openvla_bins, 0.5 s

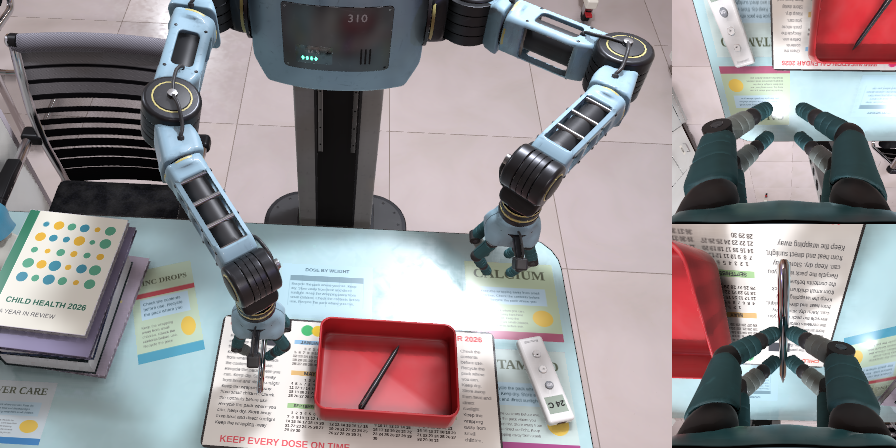R -124 204 1113, -2 58 81, -100 -1 -2, 5, tips 19 -11 130, 19 10 131, -19 9 130, -19 -12 130. L 270 61 1094, -2 59 81, -100 -6 3, 23, tips 19 20 131, 19 -19 131, -19 -19 131, -19 20 131. Camera 1111, 2 -59 -81

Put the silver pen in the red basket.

200 122 114 120 198 146 0 128 128 128 128 128 128 128 128 128 128 128 128 128 128 128 128 128 128 52 128 128 128 128 128 128 128 128 128 128 128 128
